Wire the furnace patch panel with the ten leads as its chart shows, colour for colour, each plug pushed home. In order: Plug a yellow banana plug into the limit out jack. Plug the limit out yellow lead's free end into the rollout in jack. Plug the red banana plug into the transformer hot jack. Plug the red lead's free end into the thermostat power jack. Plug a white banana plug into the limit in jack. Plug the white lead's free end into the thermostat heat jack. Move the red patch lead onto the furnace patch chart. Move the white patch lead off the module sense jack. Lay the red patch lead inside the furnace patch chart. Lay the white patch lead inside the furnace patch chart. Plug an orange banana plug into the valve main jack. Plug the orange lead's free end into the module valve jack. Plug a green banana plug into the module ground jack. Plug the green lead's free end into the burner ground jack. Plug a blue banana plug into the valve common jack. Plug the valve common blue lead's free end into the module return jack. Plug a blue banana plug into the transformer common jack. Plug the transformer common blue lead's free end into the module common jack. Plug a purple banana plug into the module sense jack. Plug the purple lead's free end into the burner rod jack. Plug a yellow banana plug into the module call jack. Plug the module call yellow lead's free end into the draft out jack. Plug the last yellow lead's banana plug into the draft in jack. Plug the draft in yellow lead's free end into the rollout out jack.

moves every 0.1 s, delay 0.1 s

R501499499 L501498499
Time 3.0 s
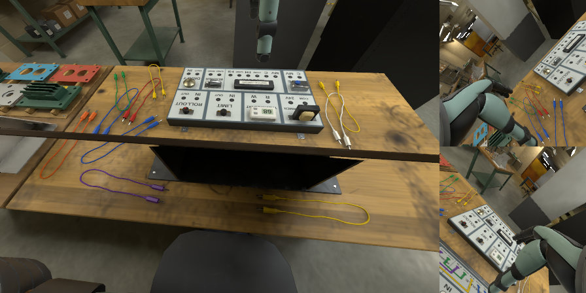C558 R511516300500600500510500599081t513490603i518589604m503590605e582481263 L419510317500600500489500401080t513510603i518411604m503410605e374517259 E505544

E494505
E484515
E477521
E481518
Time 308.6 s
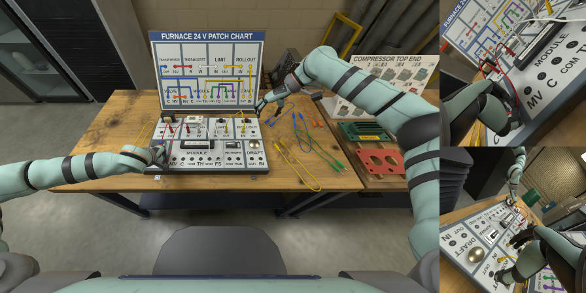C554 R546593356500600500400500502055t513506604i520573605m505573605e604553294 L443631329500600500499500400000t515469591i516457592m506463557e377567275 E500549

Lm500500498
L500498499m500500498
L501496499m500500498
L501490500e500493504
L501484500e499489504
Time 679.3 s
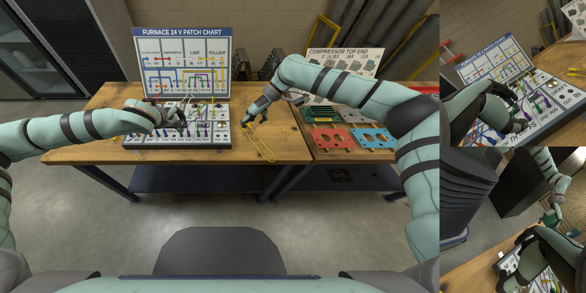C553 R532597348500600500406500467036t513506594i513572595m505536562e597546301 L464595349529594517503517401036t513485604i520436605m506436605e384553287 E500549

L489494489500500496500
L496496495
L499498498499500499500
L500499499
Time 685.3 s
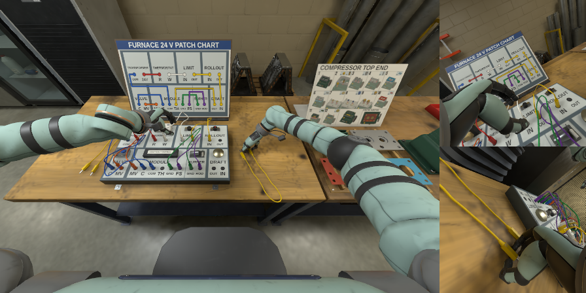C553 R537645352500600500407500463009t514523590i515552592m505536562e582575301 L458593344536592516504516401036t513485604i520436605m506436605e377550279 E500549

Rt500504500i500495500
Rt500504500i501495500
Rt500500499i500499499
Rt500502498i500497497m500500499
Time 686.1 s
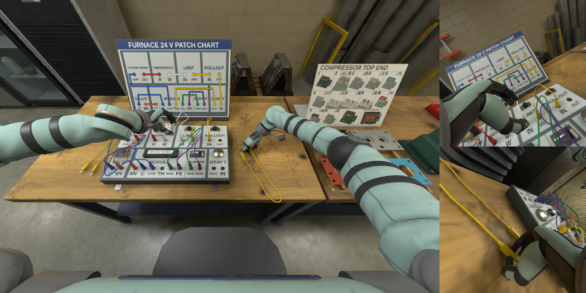C553 R537645352500600500407500463003t515526590i516547590m505536559e582575300 L458593344536592516504516401036t513485604i520436605m506436605e377550279 E500549

hold
Rt501508497i501494498m500500497
hold
R500498499
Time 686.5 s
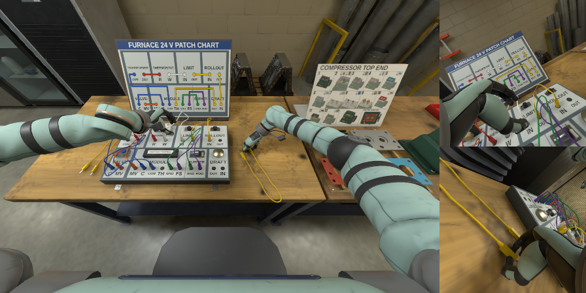C553 R537645352500600500407500463003t515527590i516547591m505536556e582575301 L458593344536592516504516401036t513485604i520436605m506436605e377550279 E500549

R500496499m500500498
R500493499
R501490499
R500486498
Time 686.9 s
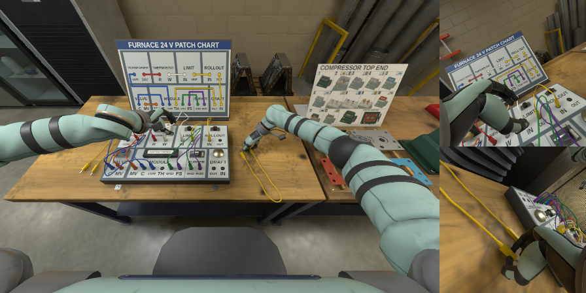C553 R537643352500600500407500463003t515527591i515547591m505536554e583575301 L458593344536592516504516401036t513485604i520436605m506436605e377550279 E500549

R500482498499502499500m500501499
R501479498498505498500
R500476498497507497500
R500474497496510496500
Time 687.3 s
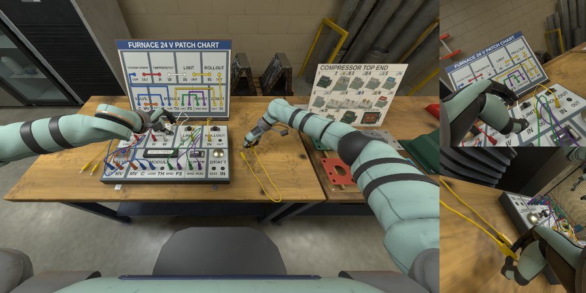C553 R537635352502600498405502468003t515527591i515547591m505537553e587571301 L458593344536592516504516401036t513485604i520436605m506436605e377550279 E500549

R501473497495513495500
R501472497494514494500
R500472497493515493500e504476504
R500472496493516493500e503475504
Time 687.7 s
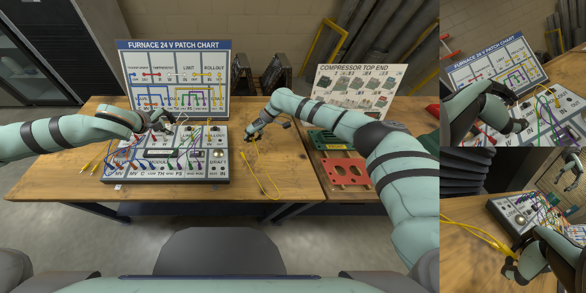C553 R537624351510599489401508487003t515527591i515547591m505537553e592563301 L458593344536592516504516401036t513485604i520436605m506436605e377550279 E500549

R501472497493516494500e503478502
R501472497493515495500e502480502
R501472497492515497500e502481501
R502471497492516498500
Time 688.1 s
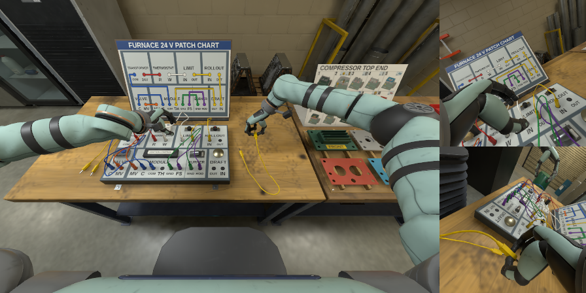C553 R537612350514596475402517510003t515527591i515547591m505537553e594552302 L458593344536592516504516401036t513485604i520436605m506436605e377550279 E500549

R502471497492516498500
R501471496491516499500
R502471497491516499500
R502472497492516500500
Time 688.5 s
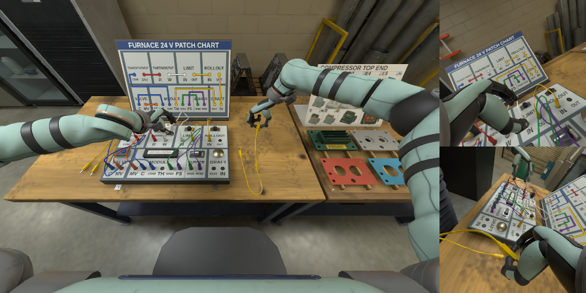C553 R538599348508591460408522532003t515527591i515547591m505537553e596544301 L458593344536592516504516401036t513485604i520436605m506436605e377550279 E500549

R502472497492516501500
R502471496492516503500e508493495
R503471496494516504500e511495493
R504473496495516504500e512491491
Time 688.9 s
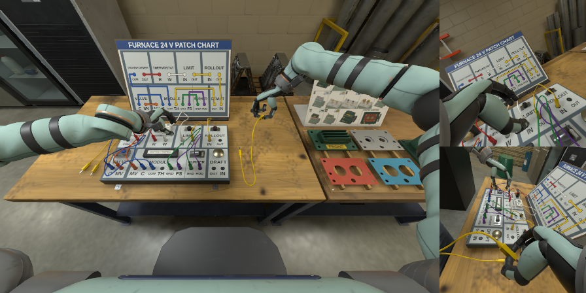C553 R538587347494586449418525551003t515527591i515547591m505537553e600538298 L458593344536592516504516401036t513485604i520436605m506436605e377550279 E500549

R503472496495516505500e513492489
R503472495495517506500e514497489
R503472495495517506500
R503473496496517507500
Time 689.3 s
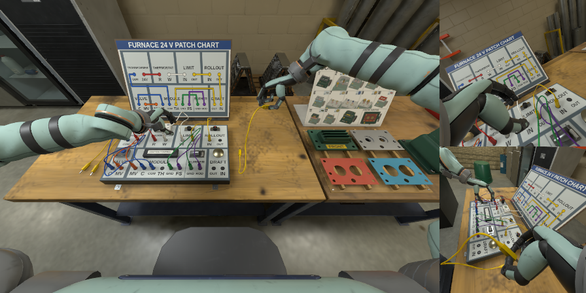C553 R539574345474581447432523569003t515527591i515547591m505537553e606534293 L458593344536592516504516401036t513485604i520436605m506436605e377550279 E500549

R503474496497516507500
R503474495498516507500
R502474495499517507500
R502475495500517507500
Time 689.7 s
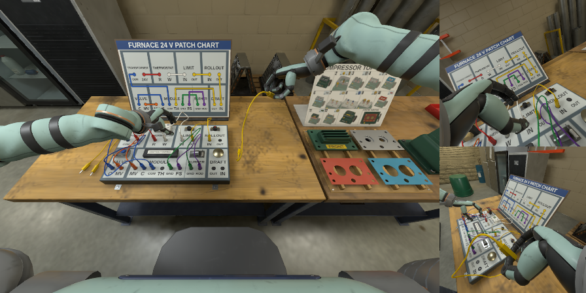C553 R539563344453575454449520584003t515527591i515547591m505537553e613530285 L458593344536592516504516401036t513485604i520436605m506436605e377550279 E500549

R502476494501516507500
R502476494501516507500
R502475495501517507500
R502476495501517507500
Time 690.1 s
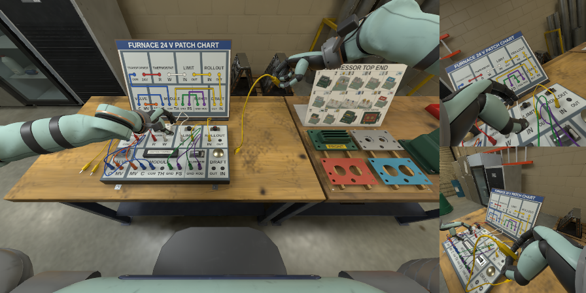C553 R539553343435570470471514595003t515527591i515547591m505537553e619525276 L458593344536592516504516401036t513485604i520436605m506436605e377550279 E500549

R502476494501516507500
R502476494502516507500
R501477494503517506500
R500478494504517505500
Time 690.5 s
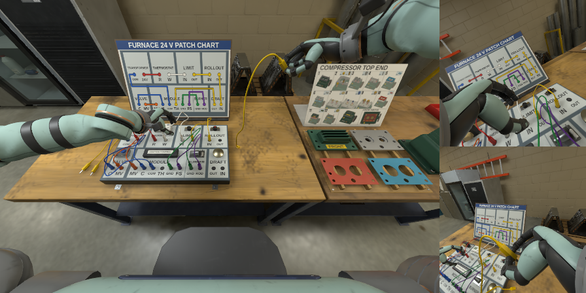C553 R540542341423563490495510599003t515527591i515547591m505537553e622520267 L458593344536592516504516401036t513485604i520436605m506436605e377550279 E500549

R500478494504517505500
R500478494504517505500
R501478494504517505500
R500478494504517505500
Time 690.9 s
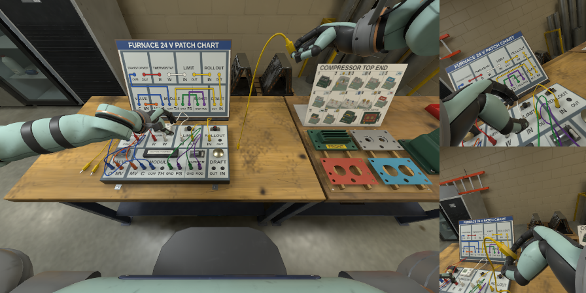C553 R540533340419557515521504598003t515527591i515547592m505537553e624516260 L458593344536592516504516401036t513485604i520436605m506436605e377550279 E500549

R499478494504517505500
R496477496504515505500
R493477498503513504500e492488507
R495485499502508502500
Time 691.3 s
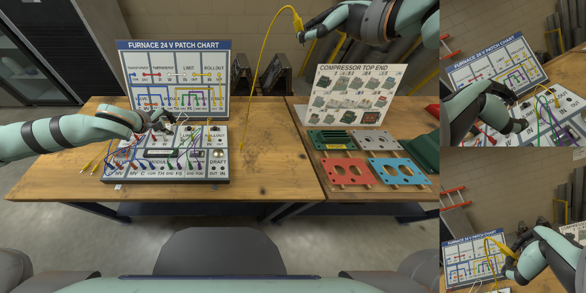C553 R539523339422550538544501590003t515527591i515547592m505537553e623513259 L458593344536592516504516401036t513485604i520436605m506436605e377550280 E500549

R498494499
hold
hold
hold
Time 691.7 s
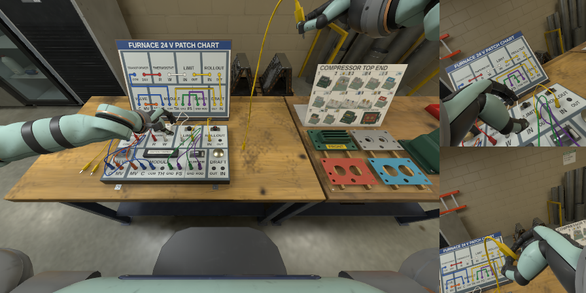C553 R538521340423549542548500588003t515527591i515547592m505537553e621511260 L458593344536592516504516401036t513485604i520436605m506436605e377550279 E500549

hold
hold
R498496499
R489485502501502501500
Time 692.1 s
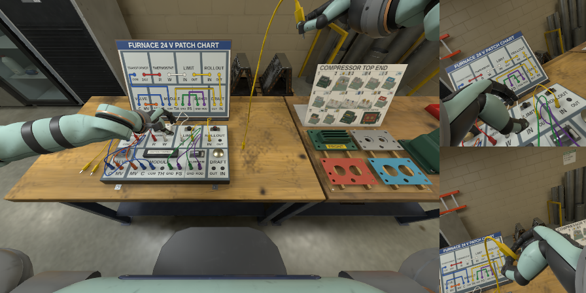C553 R538521340423549542548500588003t515527591i515547592m505537553e621511260 L458593344536592516504516401036t513485604i520436605m506436605e377550279 E500549

R478473506501504501500
R470466510501503501500
R466464512
R468466511500501500500
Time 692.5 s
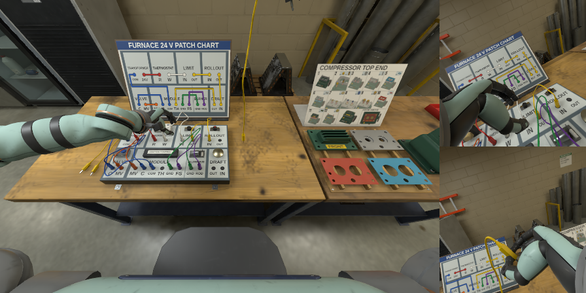C553 R528509344424547545551500586003t515527591i515547592m505537553e614505268 L458593344536592516505516401036t513485604i520436605m506436605e377550279 E500549

R473471508
R481479505
R490487502
R497493500
